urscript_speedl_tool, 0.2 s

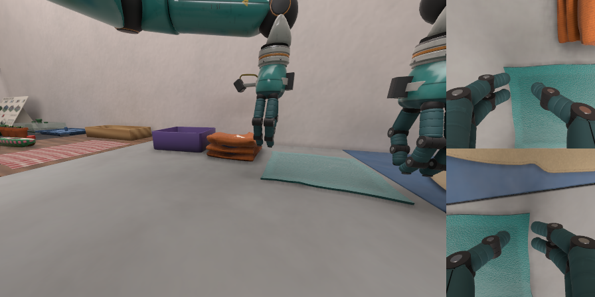R 311 82 236, 0 100 0, -41 0 -91, 26, tips 0 -22 145, 12 21 147, -12 21 147. L 102 61 338, 0 100 2, 49 -2 87, 26, tips 0 22 145, 12 -21 147, -12 -21 146. Base. Head 36 14. Camera 153, 0 25 97, 100 0 0

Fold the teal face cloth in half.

speedl(in_tool([-0.022, -0.024, 0.048, 0.03, -0.02, -0.04]), a=5) # right
rq_move(202) # right
set_thumb([0.000, 0.000, 0.000]) # right
set_index([0.000, 0.000, 0.000]) # right
set_middle([0.000, 0.000, 0.000]) # right
speedl(in_tool([-0.048, -0.007, 0.075, 0.03, -0.01, -0.19]), a=5) # left
rq_move(202) # left
set_thumb([0.000, 0.000, 0.000]) # left
set_index([0.000, 0.000, 0.000]) # left
set_middle([0.000, 0.000, 0.000]) # left
set_base([0.000, 0.000, 0.00])
set_head([0.00, 0.00])
